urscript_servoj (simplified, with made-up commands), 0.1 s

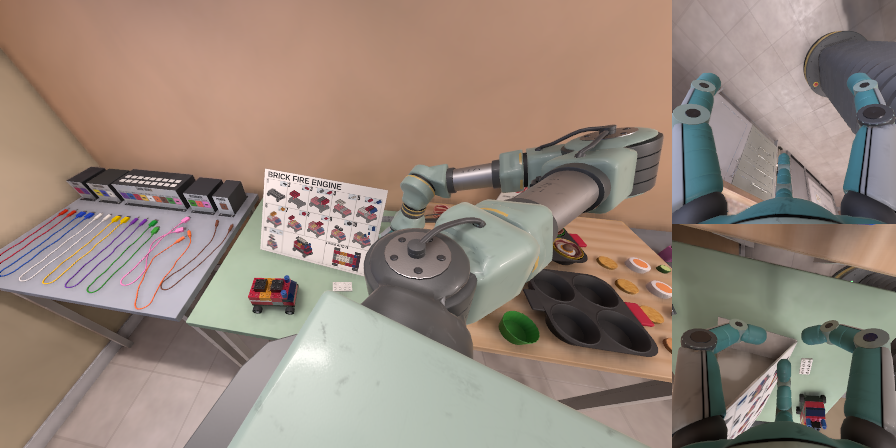R joints 76 127 -108 126 -121 72 70, 91 -558 129, 1 -2 -100, 0 100 -2, 43, tips 0 -29 133, 25 15 133, -25 15 133. L joints 126 86 -92 130 -127 150 -88, 269 408 379, 0 0 -100, 26 -97 0, 142, tips 0 82 147, 71 -41 147, -71 -41 147. Torso joints 418. Base. Head -62 45. Camera 59 -72 675, 33 -62 -71, -88 -47 0
right: servoj([1.3307, 2.2237, -1.8808, 2.1956, -2.1199, 1.2551, 1.2253])
right: rq_move(178)
right: set_thumb([0.000, -0.029, 0.133])
right: set_index([0.025, 0.015, 0.133])
right: set_middle([-0.025, 0.015, 0.133])
left: servoj([2.1971, 1.5040, -1.6057, 2.2732, -2.2178, 2.6235, -1.5359])
left: rq_move(0)
left: set_thumb([0.000, 0.082, 0.147])
left: set_index([0.071, -0.041, 0.147])
left: set_middle([-0.071, -0.041, 0.147])
set_torso([0.418])
set_base([0.000, 0.000, 0.0000])
set_head([-1.0817, 0.7870])

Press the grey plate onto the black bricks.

right: servoj([1.3391, 2.1972, -1.8710, 1.9319, -1.9758, 1.2302, 0.9853])
right: set_thumb([0.000, -0.030, 0.133])
right: set_middle([-0.026, 0.015, 0.133])
left: servoj([2.1966, 1.5033, -1.6055, 2.2738, -2.2170, 2.6221, -1.5341])
set_base([0.000, 0.000, -0.0001])
